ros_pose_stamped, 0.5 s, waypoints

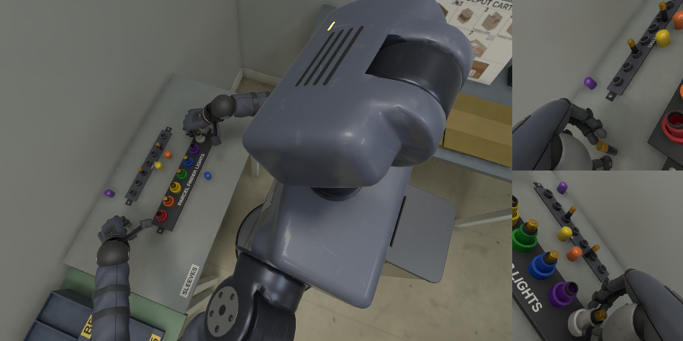R 486 -166 917, 10 -8 -99, 91 42 6, 18, tips 17 30 125, 24 63 125, 6 63 124, -10 43 56, -22 41 51. L 511 241 908, 0 0 -100, -94 34 1, 22, tips 15 -28 124, 23 -65 125, 6 -65 126, -10 -40 66, -21 -39 59. Base. Camera 96 153 1777, 14 -31 -94, -90 -44 0
right_pose: {position: {x: 0.4859, y: -0.1658, z: 0.9174}, orientation: {x: 0.539, y: 0.840, z: -0.007, w: 0.066}}
right_gripper: {position: 0.0176}
right_thumb: {thumb_x: 0.0173, thumb_y: 0.0301, thumb_z: 0.1246}
right_index: {index_x: 0.0235, index_y: 0.0629, index_z: 0.1253}
right_middle: {middle_x: 0.0062, middle_y: 0.0626, middle_z: 0.1242}
right_ring: {ring_x: -0.0105, ring_y: 0.0426, ring_z: 0.0560}
right_little: {little_x: -0.0220, little_y: 0.0412, little_z: 0.0512}
left_pose: {position: {x: 0.5113, y: 0.2411, z: 0.9081}, orientation: {x: 0.573, y: -0.819, z: -0.003, w: 0.001}}
left_gripper: {position: 0.0218}
left_thumb: {thumb_x: 0.0152, thumb_y: -0.0285, thumb_z: 0.1243}
left_index: {index_x: 0.0235, index_y: -0.0654, index_z: 0.1251}
left_middle: {middle_x: 0.0059, middle_y: -0.0650, middle_z: 0.1256}
left_ring: {ring_x: -0.0097, ring_y: -0.0399, ring_z: 0.0663}
left_little: {little_x: -0.0215, little_y: -0.0386, little_z: 0.0591}
base: {forward: 0.0000, left: 0.0000, turn_left: 0.000}

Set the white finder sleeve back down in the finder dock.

right_pose: {position: {x: 0.4867, y: -0.1665, z: 0.9057}, orientation: {x: 0.539, y: 0.840, z: -0.007, w: 0.067}}
right_gripper: {position: 0.0032}
right_thumb: {thumb_x: 0.0182, thumb_y: 0.0402, thumb_z: 0.1222}
right_index: {index_x: 0.0227, index_y: 0.0572, index_z: 0.1234}
right_middle: {middle_x: 0.0063, middle_y: 0.0595, middle_z: 0.1233}
right_ring: {ring_x: -0.0107, ring_y: 0.0428, ring_z: 0.0558}
right_little: {little_x: -0.0215, little_y: 0.0412, little_z: 0.0511}
left_pose: {position: {x: 0.5113, y: 0.2412, z: 0.9080}, orientation: {x: 0.573, y: -0.819, z: -0.003, w: 0.001}}
left_gripper: {position: 0.0222}
left_thumb: {thumb_x: 0.0153, thumb_y: -0.0281, thumb_z: 0.1244}
left_index: {index_x: 0.0235, index_y: -0.0655, index_z: 0.1251}
left_middle: {middle_x: 0.0058, middle_y: -0.0652, middle_z: 0.1257}
left_ring: {ring_x: -0.0097, ring_y: -0.0399, ring_z: 0.0657}
left_little: {little_x: -0.0213, little_y: -0.0387, little_z: 0.0591}
